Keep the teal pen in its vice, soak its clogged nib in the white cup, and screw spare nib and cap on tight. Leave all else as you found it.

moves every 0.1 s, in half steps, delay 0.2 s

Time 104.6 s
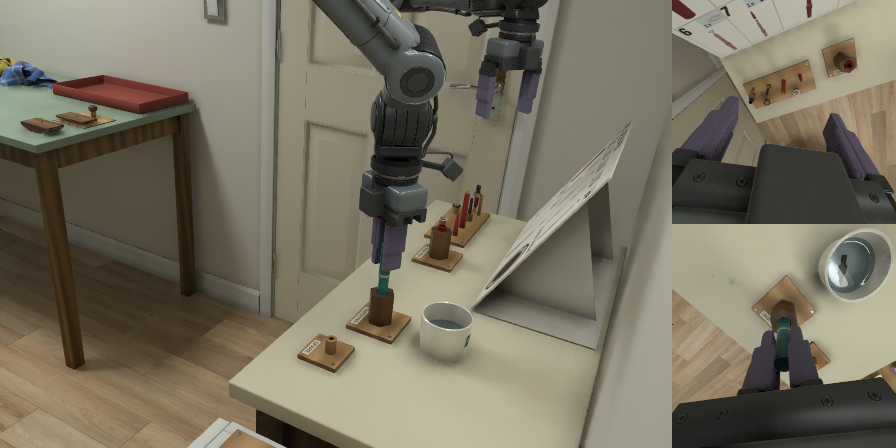C524 R523602445500600500551500414015e471482425 L581562525500600500413500450094e541515606

hold
R500500500500548500500
R500500500500596500500
R500500500500612500500
R500500500500612500500
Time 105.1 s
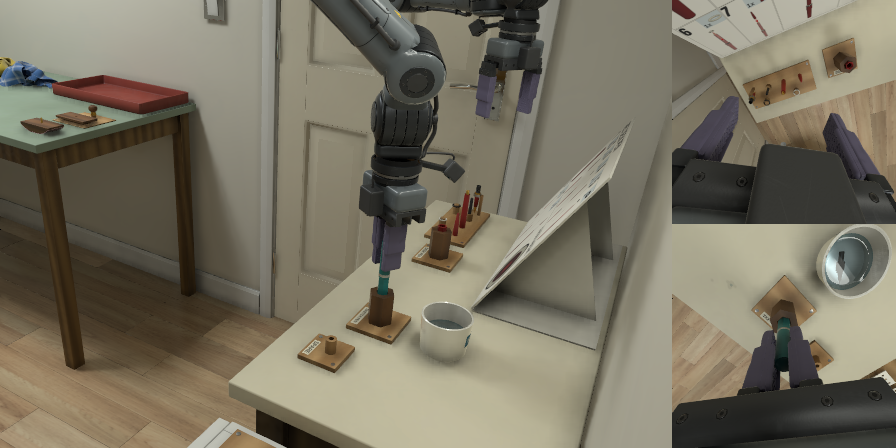C524 R523602444500600500527500404015e468486426 L581562525500600500413500450094e541515606

R498500500500612500500
R498502502500612500500
R500502502502612500500
R500502502502612500500
R500500502500612500500e484526518
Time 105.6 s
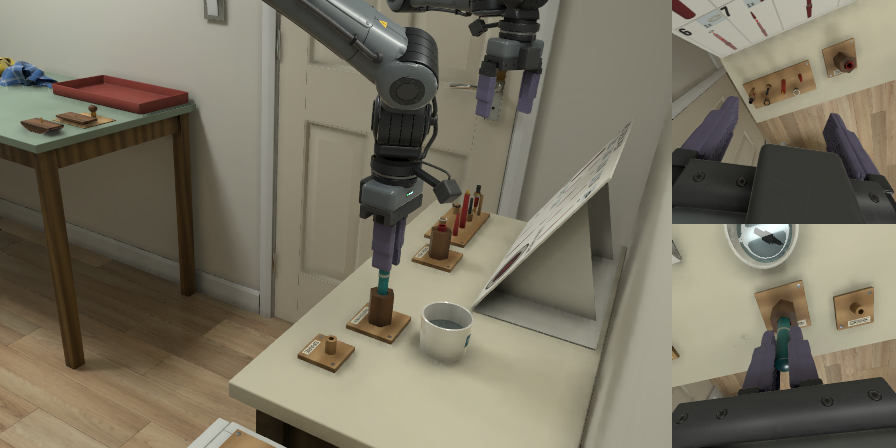C524 R523602444500600499428500431015e460495431 L581562525500600500413500450094e541515606

R500500502500612500500
R500500502502612500500
R500502502502614500500
R500502502502612500500
R502500502502612500500
